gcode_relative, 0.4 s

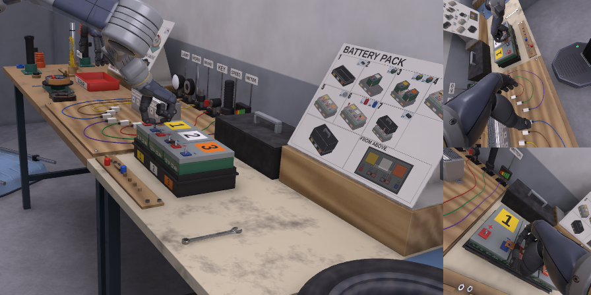R 483 -104 122, 1 4 -100, 100 -2 1, 5, tips 18 33 107, 18 60 108, 7 45 63, -10 42 56, -22 42 51. L 420 270 251, -7 25 -97, -25 93 26, 85, tips 15 3 124, 21 -97 125, 4 -97 125, -12 -98 122, -27 -94 107. Base. Camera -91 -1344 534, 50 80 -32, 86 -51 6

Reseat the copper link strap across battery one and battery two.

T1 G91 G1 X1.0 Y-0.2 Z-3.4 A5.7 B-0.4 C0.5 S0.0
T2 G91 G1 X-0.1 Y-0.4 Z0.1 A0.0 B0.0 C0.0 S85.2
